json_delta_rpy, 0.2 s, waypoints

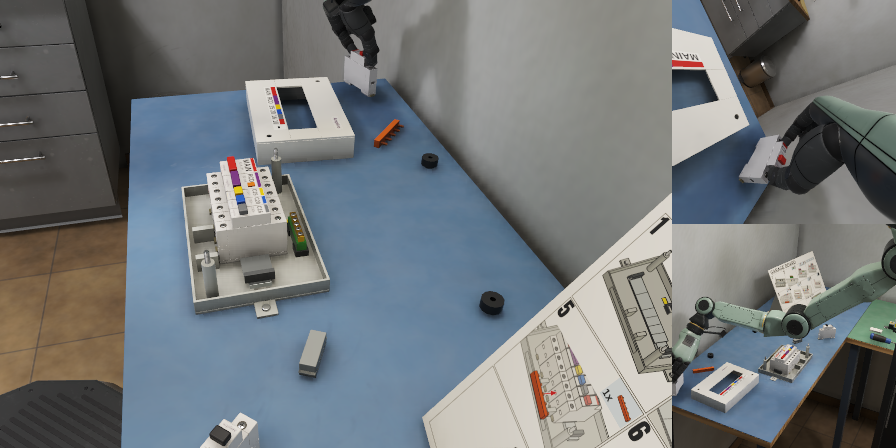R 711 -323 86, 35 -20 -91, 49 87 0, 23, tips 20 26 148, 20 84 150, 8 52 84, -13 49 74. Base. Camera -196 -732 451, 71 35 -61, 46 -89 3

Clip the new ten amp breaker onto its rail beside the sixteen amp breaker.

{"arm": {"position": {"x": -13.9, "y": -2.5, "z": 37.8}, "rotation": {"roll": 0.0, "pitch": 0.0, "yaw": -2.5}, "grip": 0.07, "thumb": {"thumb_x": 1.6, "thumb_y": 18.5, "thumb_z": -3.9}, "index": {"index_x": 2.5, "index_y": -18.8, "index_z": -4.3}, "middle": {"middle_x": 0.0, "middle_y": 0.0, "middle_z": -4.0}, "ring": {"ring_x": 0.0, "ring_y": 1.0, "ring_z": -3.0}}, "base": {"forward": 0.2, "left": 0.0, "turn_left": 0.0}}
